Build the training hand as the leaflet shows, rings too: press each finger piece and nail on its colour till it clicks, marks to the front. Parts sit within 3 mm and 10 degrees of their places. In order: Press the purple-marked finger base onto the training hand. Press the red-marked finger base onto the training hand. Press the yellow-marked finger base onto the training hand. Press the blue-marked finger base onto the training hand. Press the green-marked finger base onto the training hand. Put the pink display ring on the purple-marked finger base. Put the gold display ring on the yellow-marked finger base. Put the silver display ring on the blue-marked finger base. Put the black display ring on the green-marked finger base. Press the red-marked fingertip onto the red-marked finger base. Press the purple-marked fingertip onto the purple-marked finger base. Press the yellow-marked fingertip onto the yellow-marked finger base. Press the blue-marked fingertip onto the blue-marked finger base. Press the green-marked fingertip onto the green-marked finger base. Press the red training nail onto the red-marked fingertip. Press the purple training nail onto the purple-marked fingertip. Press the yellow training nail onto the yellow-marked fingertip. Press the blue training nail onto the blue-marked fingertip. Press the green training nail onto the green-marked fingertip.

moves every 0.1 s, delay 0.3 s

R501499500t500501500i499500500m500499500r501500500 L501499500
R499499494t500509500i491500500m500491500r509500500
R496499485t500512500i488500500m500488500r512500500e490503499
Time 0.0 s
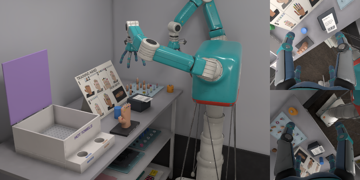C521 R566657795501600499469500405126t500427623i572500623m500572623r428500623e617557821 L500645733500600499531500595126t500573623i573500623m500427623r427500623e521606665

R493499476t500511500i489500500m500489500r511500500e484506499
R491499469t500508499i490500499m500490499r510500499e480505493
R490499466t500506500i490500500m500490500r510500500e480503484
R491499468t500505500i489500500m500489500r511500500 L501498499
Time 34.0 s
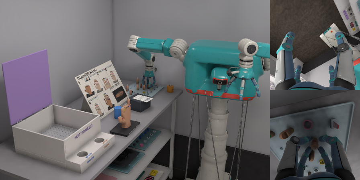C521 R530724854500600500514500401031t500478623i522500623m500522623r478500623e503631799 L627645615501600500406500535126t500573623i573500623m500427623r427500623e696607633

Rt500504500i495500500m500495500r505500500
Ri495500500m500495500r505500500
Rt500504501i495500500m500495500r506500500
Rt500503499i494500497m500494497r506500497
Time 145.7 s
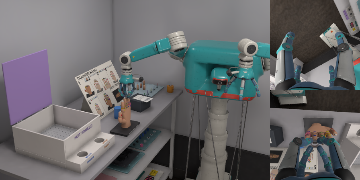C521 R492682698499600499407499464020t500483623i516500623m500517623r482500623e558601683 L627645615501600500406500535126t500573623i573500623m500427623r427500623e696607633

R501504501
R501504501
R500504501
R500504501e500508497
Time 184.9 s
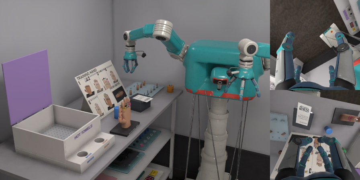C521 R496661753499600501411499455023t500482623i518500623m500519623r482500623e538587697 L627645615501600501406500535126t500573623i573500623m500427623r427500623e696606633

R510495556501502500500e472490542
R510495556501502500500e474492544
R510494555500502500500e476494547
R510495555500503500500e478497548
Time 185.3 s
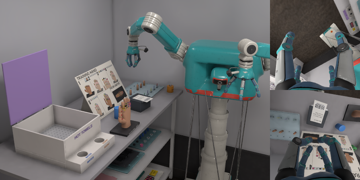C521 R501659777499600500409499457023t500482623i518500623m500519623r482500623e525580713 L627645615501600501406500535126t500573623i573500623m500427623r427500623e696607633

R510497555
R510500555500502500500
R510504554500502500500
R510509554501502500500
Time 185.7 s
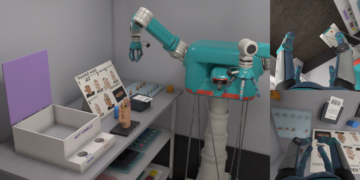C521 R505657801499600500408499461023t500482623i518500623m500519623r482500623e514578734 L627645615501600501406500535126t500573623i573500623m500427623r427500623e696606633

R510513553501502500500
R509519550500502501500
R509527547500502501500
R508534542501502500500
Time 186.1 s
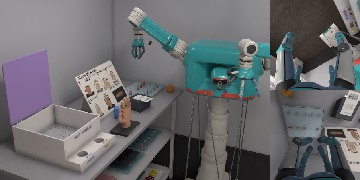C521 R509659822500600500407500463023t500482623i518500623m500519623r482500623e506582757 L627645615501600501406500535126t500573623i573500623m500427623r427500623e696606633

R507539536501502500500
R505544529500502500500
R504549523500502500500
R503550517
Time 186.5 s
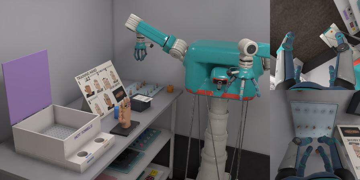C521 R513671846500600500406500466023t500482623i518500623m500519623r482500623e501595778 L627645615501600501406500535126t500573623i573500623m500427623r427500623e696606633

R502549512501501501500
R501544507501502501500
R501536504
R501527502
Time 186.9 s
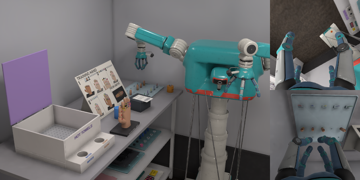C521 R515692856500600499405500468023t500482623i518500623m500519623r482500623e501611791 L627645615501600500406500535126t500573623i573500623m500427623r427500623e696606633

R500518501500500500500
R500510500
hold
hold
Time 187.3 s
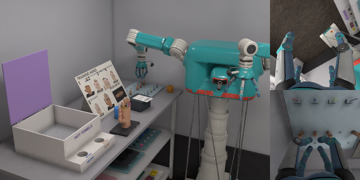C521 R516709859500600500405500469023t500482623i518500623m500519623r482500623e502620796 L627645615501600500406500535126t500573623i573500623m500427623r427500623e696606633

hold
R500499500
hold
hold
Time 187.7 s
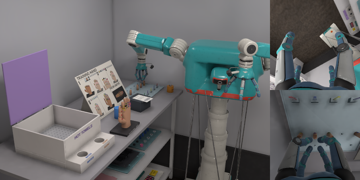C521 R516711858500600500405500469023t500482623i518500623m500519623r482500623e502622797 L627645615501600500406500535126t500573623i573500623m500427623r427500623e696606633

hold
R500508501500498500500t500498500i501500500m500501500r499500500
R499517501500497500500
R500522500500497499500t500499500
R500522500r499500500
R500519499
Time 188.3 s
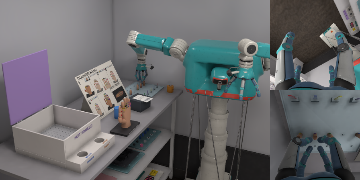C521 R516714858500600500405500468024t500481623i519500623m500519623r481500623e502623797 L627645615501600500406500535126t500573623i573500623m500427623r427500623e696606633

R500513500
hold
R500501501
hold
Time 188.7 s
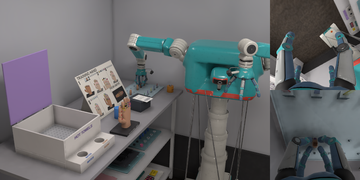C521 R515723858501600500406501466026t500480623i519500623m500520623r481500623e503628799 L627645615501600500406500535126t500573623i573500623m500427623r427500623e696606633

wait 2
Rt500505500i495500500m500495500r505500500
hold
Rt500505500m500494500
Rt500505500i495500500m500494500r505500500
Rt500505500i495500500m500494500r505500500
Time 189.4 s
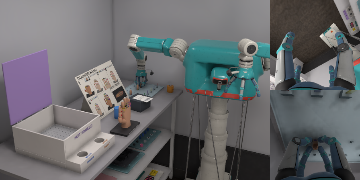C521 R515724858501600500406501466024t500481623i519500623m500519623r481500623e503630799 L627645615501600500406500535126t500573623i573500623m500427623r427500623e696606633

Rt500505500i495500500m500494500r505500500
R500499500t500500499i499500500m500499499r505500500
Rt500505497i493500496m500492495r506500496
Rt500511493i484500490m500482489r515500490
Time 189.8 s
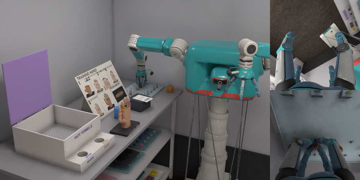C521 R515724858501600500406501466013t500487623i514500624m500513624r487500623e503630799 L627645615501600500406500535126t500573623i573500623m500427623r427500623e696606633

Rt500517490i476500484m500475484r522500485
R500495500t500517490i476500484m500475484r523500485
R500488501r522500486
R500478501
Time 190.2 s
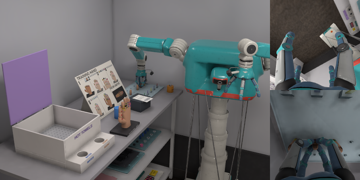C521 R515724858501600500406501466010t500488623i513500623m500512623r489500623e503629799 L627645615501600500406500535126t500573623i573500623m500427623r427500623e696606633

R501469500
R500462496
R499457490
R497461477
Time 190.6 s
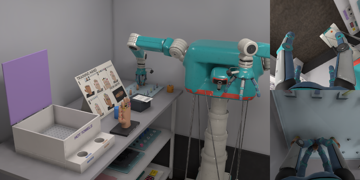C521 R515720859501600500406501466009t500489623i512500623m500511623r489500622e503626798 L627645615501600500406500535126t500573623i573500623m500427623r427500623e696606633

R495472462
R493481452
R493485449
R493486448e504463466
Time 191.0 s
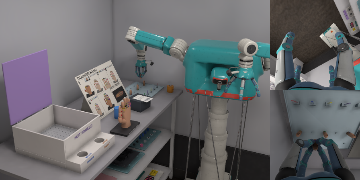C521 R515705855500600501406501466009t500489623i512500623m500511623r489500622e500613791 L627645615501600500406500535126t500573623i573500623m500427623r427500623e696606633

R493486448
R493487448
R493487449
R493486449
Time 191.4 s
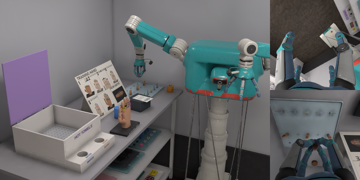C521 R512696831500600500406500466009t500489623i512500623m500511623r489500622e501594777 L627645615501600500406500535126t500573623i573500623m500427623r427500623e696606633

R493486448
R493486448
R493487448
R493487449
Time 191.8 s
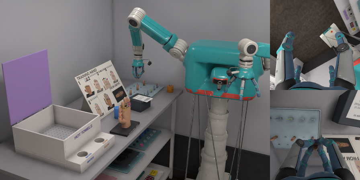C521 R508691808500600501406500466009t500489623i512500623m500511623r489500622e507581761 L627645615501600500406500535126t500573623i573500623m500427623r427500623e696606633

R493486448
R493486448e526492455
R493486448e529495455
R493486449e531499455
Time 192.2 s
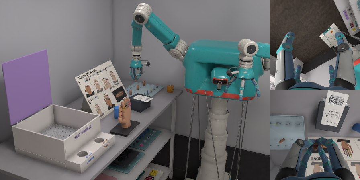C521 R506686788500600501406500466009t500489623i512500623m500511623r489500622e515573743 L627645615501600500406500535126t500573623i573500623m500427623r427500623e696606633

R493487449e533503457
R493487448499499500500e535506460
R494486448e535508464
R494486448e535509468
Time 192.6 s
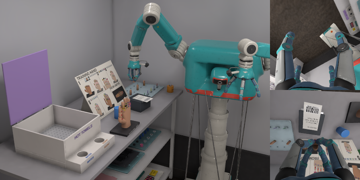C521 R502680762500600501406500466009t500489623i512500623m500511623r489500622e528571722 L627645615501600500406500535126t500573623i573500623m500427623r427500623e696606633

R493486449m501476484e532510473
R493486449m501476484e529511478
R493487449500500499500m501476484e526512481
R493489450m501476484e521513484
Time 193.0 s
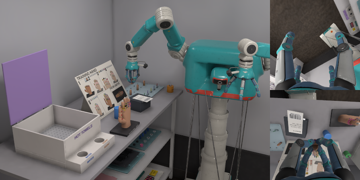C521 R499674739500600501406500465009t500489623i512500623m500511623r489500622e544574705 L627645615501600500406500535126t500573623i573500623m500427623r427500623e696606633

R493492452m501476484e516514485
R495501462m502476484e511523480
R497515476m502476484e504530478
R498521489m502476484e498525485
